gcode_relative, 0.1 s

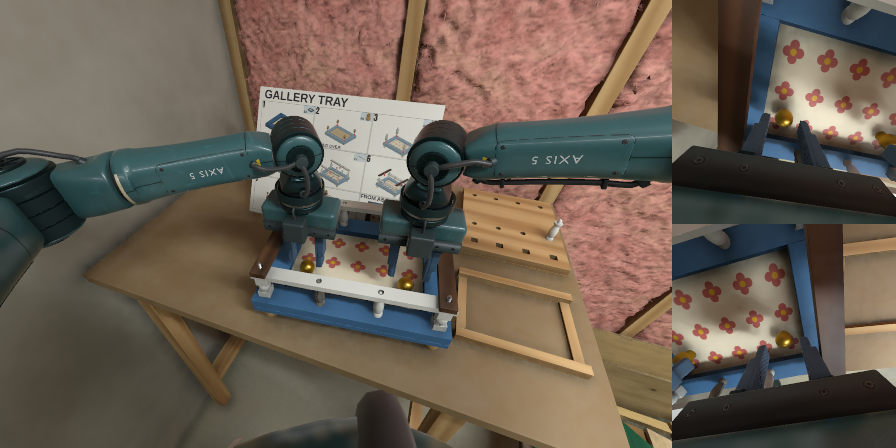R 436 -68 108, 0 0 -100, -9 -100 0, 44. L 454 107 98, 1 1 -100, -9 -100 -1, 39. Base. Head 7 41. Camera 113 11 481, 75 10 -66, 13 -99 0

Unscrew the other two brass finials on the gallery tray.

T1 G91 G1 X4.9 Y-1.9 Z19.1 A0.0 B0.0 C0.0 S46.8
T2 G91 G1 X4.9 Y1.2 Z15.9 A0.0 B0.0 C0.0 S45.4
